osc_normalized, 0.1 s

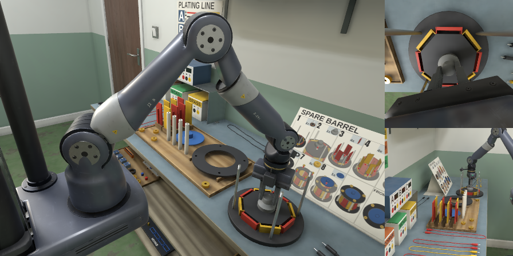R 493 -252 75, 1 -1 -100, 30 -95 1, 31. Base. Camera -71 -551 605, 57 69 -45, 79 -62 4

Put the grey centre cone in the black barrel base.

[0.000, 0.000, 0.000, 0.002, 0.000, -0.014, 0.24, 0.000, 0.000, 0.000]
